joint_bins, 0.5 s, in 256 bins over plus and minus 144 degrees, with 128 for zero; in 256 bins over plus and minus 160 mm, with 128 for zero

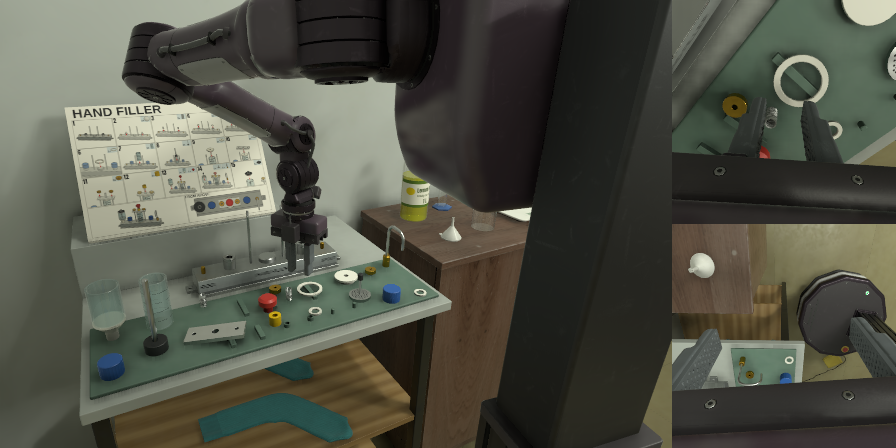R joints 152 58 -146 115 -79 26 -151, 420 -332 362, -1 0 -100, -96 -26 1, 110. L joints 81 41 -113 98 -61 -11 102, 432 191 73, 0 0 -100, -68 -73 0, 30. Torso joints 841. Camera -404 382 531, 88 -28 -39, -31 -95 1

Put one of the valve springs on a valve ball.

128 128 128 128 128 128 128 255 127 127 128 127 128 128 128 69 128
